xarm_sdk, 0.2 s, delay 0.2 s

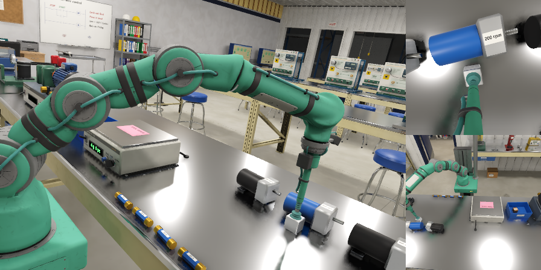R 667 -357 35, -1 0 -100, 0 -100 0, 0. Camera -67 -669 459, 69 67 -28, 72 -68 13
arm.set_servo_cartesian([667.0, -357.1, 35.5, -180.0, 0.3, -0.1])
arm.set_gripper_position(0)

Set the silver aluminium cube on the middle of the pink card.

arm.set_servo_cartesian([668.3, -358.1, 35.6, -180.0, 0.4, -0.1])
